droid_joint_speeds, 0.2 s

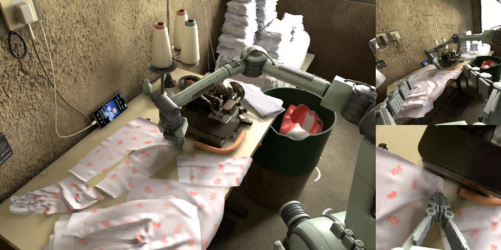R joints 101 49 -107 76 -93 102 149, 583 -415 771, -20 -32 -93, -83 55 -1, 0. L joints 31 42 2 116 -58 74 -39, 467 128 1018, 11 -99 -7, -99 -10 -6, 116. Torso joints 237. Camera 752 368 1536, -19 -74 -65, -97 24 1

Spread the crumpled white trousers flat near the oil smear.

[0.00, 0.02, 0.00, 0.04, 0.00, 0.00, 0.02, 1.00, 0.00, 0.00, 0.00, 0.00, 0.00, 0.00, 0.00, 0.00, 0.000]
